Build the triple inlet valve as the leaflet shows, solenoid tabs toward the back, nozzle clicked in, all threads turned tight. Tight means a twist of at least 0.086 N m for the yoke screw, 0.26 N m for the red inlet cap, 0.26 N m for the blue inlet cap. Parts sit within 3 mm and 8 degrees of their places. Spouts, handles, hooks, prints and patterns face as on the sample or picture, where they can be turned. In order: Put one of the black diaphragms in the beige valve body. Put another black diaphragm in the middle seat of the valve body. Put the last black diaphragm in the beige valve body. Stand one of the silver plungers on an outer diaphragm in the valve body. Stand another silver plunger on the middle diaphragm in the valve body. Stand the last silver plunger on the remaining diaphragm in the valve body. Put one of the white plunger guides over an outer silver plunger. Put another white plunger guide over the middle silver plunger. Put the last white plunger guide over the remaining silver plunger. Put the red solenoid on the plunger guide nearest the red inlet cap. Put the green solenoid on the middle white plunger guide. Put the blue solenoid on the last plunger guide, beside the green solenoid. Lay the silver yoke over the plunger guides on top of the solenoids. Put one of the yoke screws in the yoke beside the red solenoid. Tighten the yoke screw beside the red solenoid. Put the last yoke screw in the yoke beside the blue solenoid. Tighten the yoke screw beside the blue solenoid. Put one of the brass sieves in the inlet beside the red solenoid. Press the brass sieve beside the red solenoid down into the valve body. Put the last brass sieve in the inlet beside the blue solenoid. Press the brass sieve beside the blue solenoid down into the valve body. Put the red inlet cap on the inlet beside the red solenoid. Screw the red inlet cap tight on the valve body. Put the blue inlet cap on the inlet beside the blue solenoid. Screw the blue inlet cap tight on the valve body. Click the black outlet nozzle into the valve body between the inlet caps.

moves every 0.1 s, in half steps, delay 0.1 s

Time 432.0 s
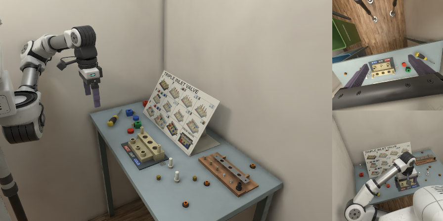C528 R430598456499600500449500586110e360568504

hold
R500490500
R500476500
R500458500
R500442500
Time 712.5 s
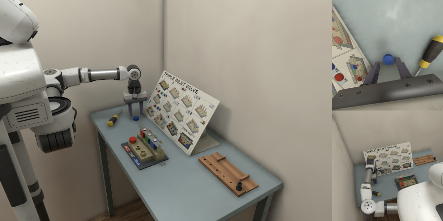C528 R460655529500600499406500465045e375596498

R496526499
R496526499502500502500
R498516500
R500508500
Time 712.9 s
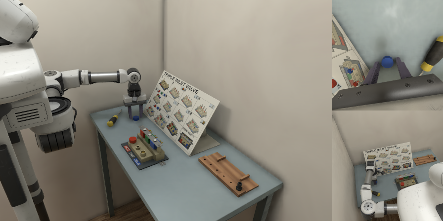C528 R459659529499600500406499465045e375597498

R500504500
hold
hold
R500500500500500500482
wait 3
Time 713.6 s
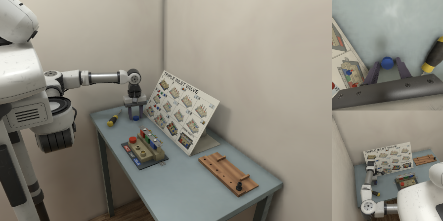C528 R459660529499600500406499465045e375598498

hold
hold
R500500500500500500492
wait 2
R500488500500500500504
R500472498500498500500
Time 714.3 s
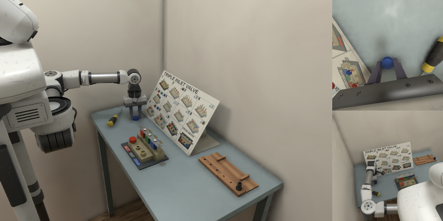C528 R459660529499600500406499465032e375597498

R502448490500494500500
R504432476500486500500
R511428451500470500500
R516432424498456500500
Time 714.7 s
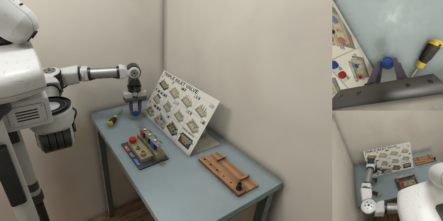C528 R460650526499600500408499460032e375592497

R520448404498444500500
R519466394498438500500
R522480390498434500500
R523486388498432498500e513480498
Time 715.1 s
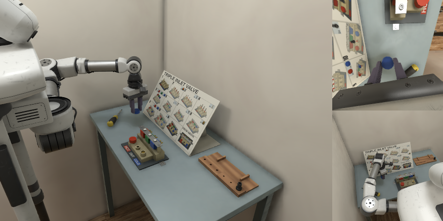C528 R464639508499600500430500429032e375582494

R523492388498432498500e519494506
R523498388498432500500e528504513
R523500388498432500500e538498513
R523502386498432500500e548500517
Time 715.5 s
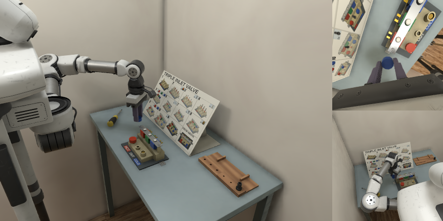C528 R469637484500600500473500404032e379579495

R523506388498432500500e562506519
R522512390498434500500e572502517
R521518398498438500500e574502516
R519524410498446500500e575504514
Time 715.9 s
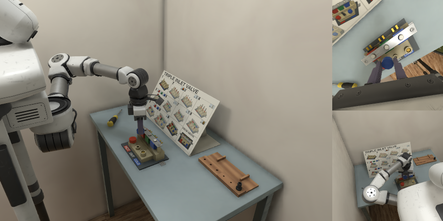C528 R474638460500600500521500402032e392579498

R514532433498460500500e559504509
R510536459498472500500
R504532480
R501522494500496498500
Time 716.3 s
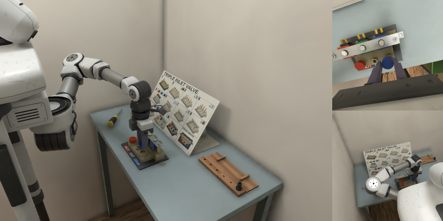C528 R477644446500600500550500413032e405579500

R500512500
R500504500500500500500
hold
hold
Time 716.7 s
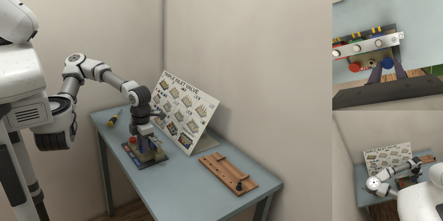C528 R477647445501600500551499414032e406580500

hold
R500502500500500502500
R502506502501500504500
R502510502
R500510500
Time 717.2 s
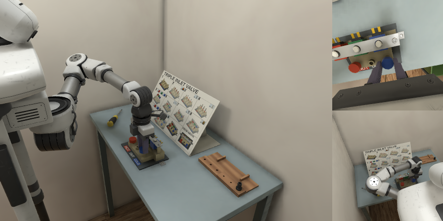C528 R477648445499600500551501414032e407580500

R498510500
R500512500
R500510500
R500500500
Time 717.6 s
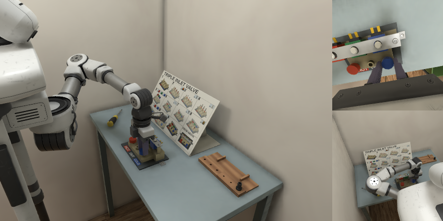C528 R477650445499600500551501414032e407580501

hold
hold
hold
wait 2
R500500500500548500500
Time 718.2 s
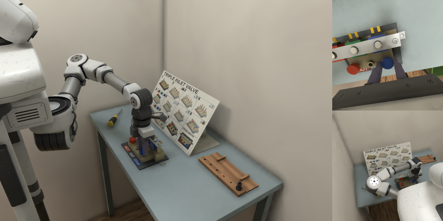C528 R477650445499600500551501414032e407580501

R500500500500594500500
R500500500500614500500
R500500500500616500500
R500500500500616500500
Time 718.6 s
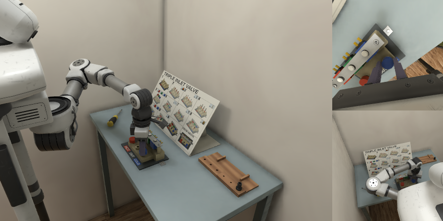C528 R477650445499600501478500402032e409588503

R500500500500616500500
R500500500500616500500
R500500500498616500500
R500500500498616500500
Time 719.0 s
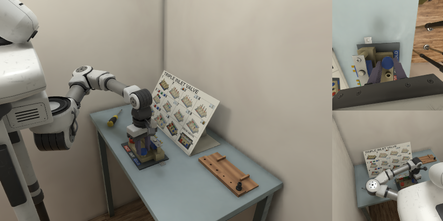C528 R477650445499600501418500443032e410594504

R500500502500616500500e507542505
R500500502500616500500
R500500500500614500500
R500500500500614500500e500498500
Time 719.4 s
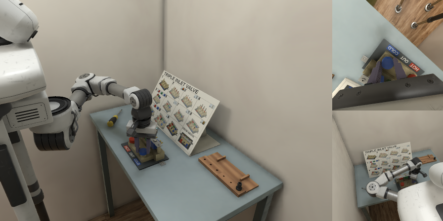C528 R477650445499600500403499524032e411603505

R500500500500616500500
R500500502500616500500e504512499
R500500502500616500500e496492499
R500500500500616500500e496484499
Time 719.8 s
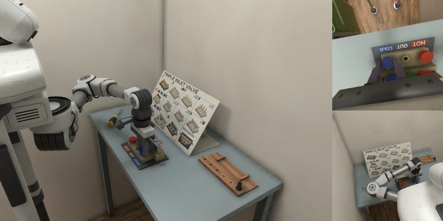C528 R477650445499600500453499588032e412605505

R500500500500616500500
R500500500500616500500
R500500500500608500500
R500500500500570500500
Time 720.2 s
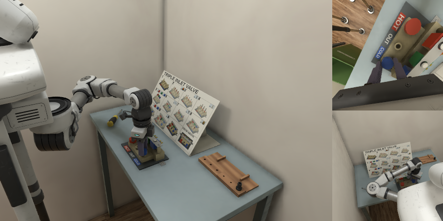C528 R477650445499600501535500594032e412606505

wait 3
R500500500500500500510
R500500500500500500506
hold
hold
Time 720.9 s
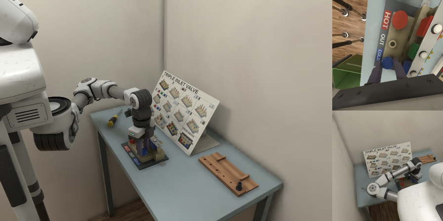C528 R477650445499600501553500585032e413608506

hold
hold
hold
hold
R500500500500450500500
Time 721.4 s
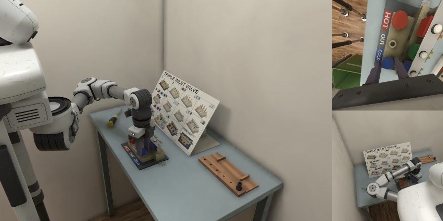C528 R477650445499600501553500585038e413608506

R500500500500402500500
R500498500500380500500
R502498500500378500500
R500500500500378500500
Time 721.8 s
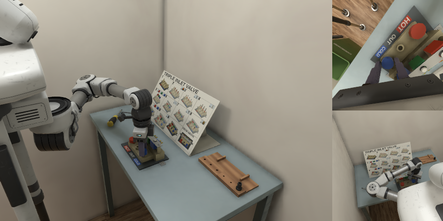C528 R477650445499600501500499600038e412603505

R500502500500378500500
R500500500500378500500
R500500500500378500500
R500500500500378500500
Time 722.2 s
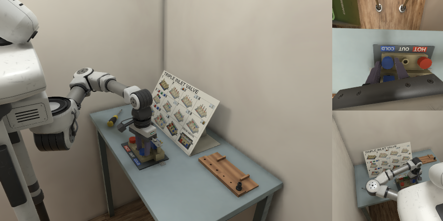C528 R477650445499600501415499553038e410593504

R500500500500378500500
R500500500500378500500
R500500500500378500500
R500500500500378500500
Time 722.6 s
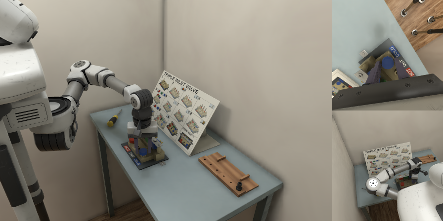C528 R477650445499600501406499467038e408584502

R500498500500378500500e495478493
R500498500500378500500e498494498
R500500500500378500500e498494498
R500502500502378500500e500500502
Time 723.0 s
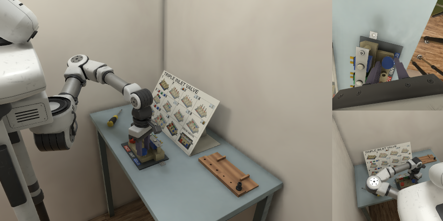C528 R477650445499600500456499410038e408581501

R500500500502378500500e502500500
R500500500500378500500e502506500
R500500500500378500500e498494498
R500500500502378500500e500502502
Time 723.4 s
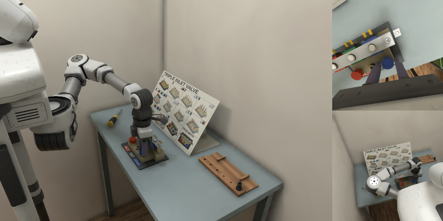C528 R477650445499600500543501410038e408581501

R500500500502378500500e500496498
R500500500500378500500e502510502
R500500500500376500500e498498500
R500500500502378500500
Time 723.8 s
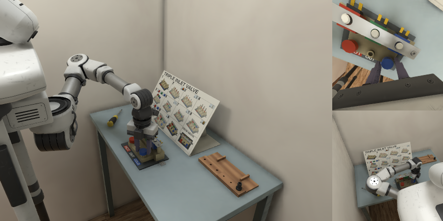C528 R477650445499600500597501477038e408581501

R500500500502386500500
R500500500500428500500e496472489
R500500500500472500500
hold
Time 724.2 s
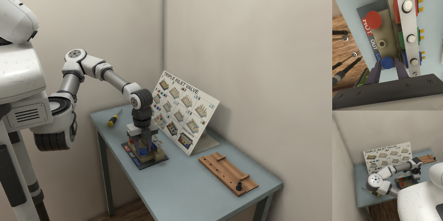C528 R477650445499600500587501550038e407574498

hold
R500500500500500500490
hold
R500500500
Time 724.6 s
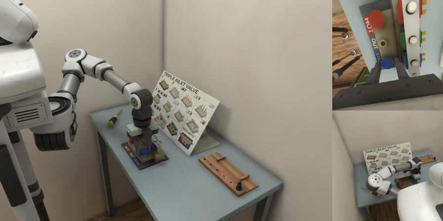C528 R477650445499600500585501552038e407574498

hold
R500500500500502500493
hold
R500500500500508500500
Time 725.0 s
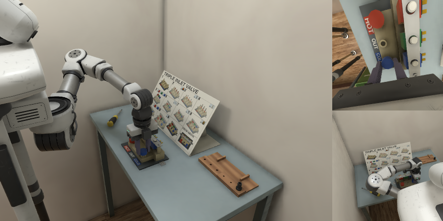C528 R477650445499600500586501551032e407574498

R500500500500548500500
R500500500500594500500
R500500500498618500500e502554521
R500500500498622500500
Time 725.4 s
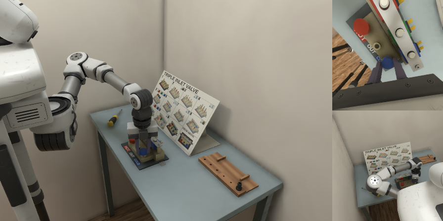C528 R477650445499600501600501508032e408578500

R500500500498622500500
R500500500500622500500
R500500500498622500500
R500500500498622500500e504548511
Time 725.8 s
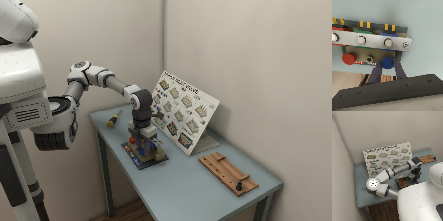C528 R477650445499600501569501427032e409588503

R500500500500622500500
R500500500498624500500
R500500500498624500500
R500500500498622500500e508542503
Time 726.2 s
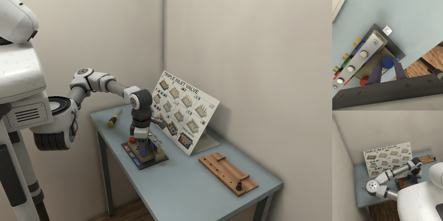C528 R477651445499600501486501401032e410597505

R500498500498622500500
R500498500498622502500e504514501
R500498500498622502500e498494500
R500498500498622502500
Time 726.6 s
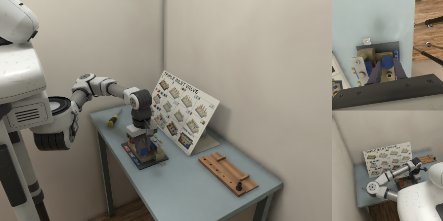C528 R477651445500600501409500459032e411603505

R500498500500622502500e504506501
R500498500500622502500e500492500
R500498500500622502500
R498498500500624502500e504510501
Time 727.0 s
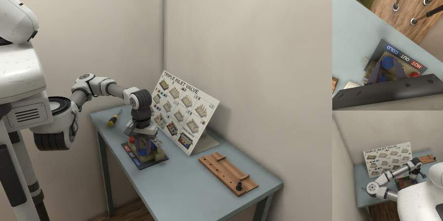C528 R477651445500600500406500535032e411603505

R498498500500624502500e502490498
R498498500500622502500
R498498500502622502500e508510501
R498498500502622500500e502488498
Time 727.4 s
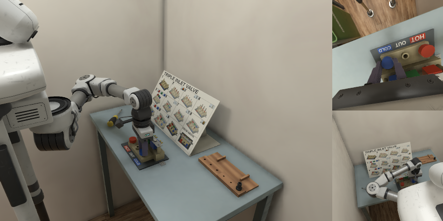C528 R477651445500600500469500595032e411604505

R498498500500622500500
R498498500502614500500e504506501
R498498500502574500500
hold
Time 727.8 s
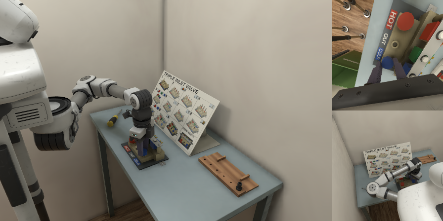C528 R477651445499600500552500585032e412606505

hold
R498498500500500500500
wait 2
R498498500502500500510
R498498500502500500506
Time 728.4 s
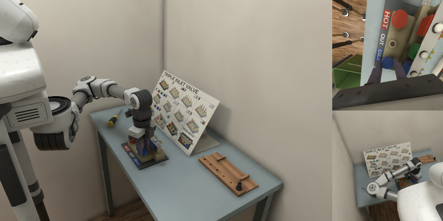C528 R477651445499600500554501584032e412606505

hold
hold
hold
hold
